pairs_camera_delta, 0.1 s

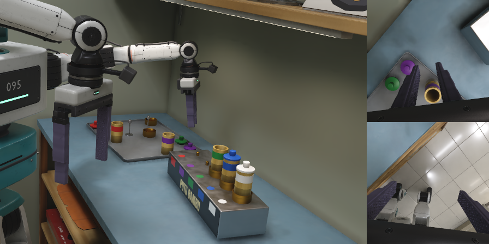R -199 85 945, -9 95 29, -38 24 -89, 128. L 32 1 1711, 5 97 26, -20 26 -94, 33. Base. Camera 637, 9 -95 -29

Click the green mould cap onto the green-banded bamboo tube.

L: position x=-12 y=-2 z=+52 rotation rx=+1.3 ry=-1.9 rz=+2.3 | base forward=+0 left=+0 turn_left=+0.0
